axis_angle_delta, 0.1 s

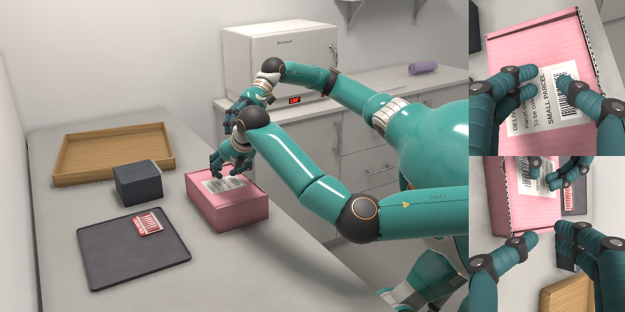R 523 -330 158, 66 46 -60, 63 10 77, 16, tips 0 -18 146, 12 16 147, -12 16 147. L 578 -224 99, 15 -62 -77, -97 6 -23, 18, tips 0 18 146, 12 -17 147, -12 -17 147. Base. Camera 794 752 598, -22 -88 -42, -96 26 -5

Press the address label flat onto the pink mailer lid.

right position: 0.0 0.0 0.0; gripper: 1.7; thumb: 0.0 0.0 0.0; index: 0.0 0.0 0.0; middle: 0.0 0.0 0.0
left position: -0.2 0.6 -1.5; rotation: 0.23 0.81 -0.54 0.2; thumb: 0.0 -0.1 0.0; index: 0.0 0.0 -0.1; middle: 0.0 0.0 0.0
base: 0.0 0.0 0.0
